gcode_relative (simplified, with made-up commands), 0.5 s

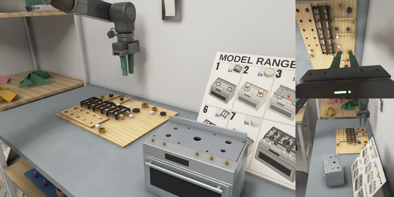R 751 -108 160, 0 0 -100, 99 -12 0, 27. Base. Camera 5 -650 393, 80 49 -36, 51 -86 -4

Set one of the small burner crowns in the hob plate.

G91 G1 X53.9 Y79.9 Z-57.3 A-0.2 B-0.2 C-0.7 S26.6
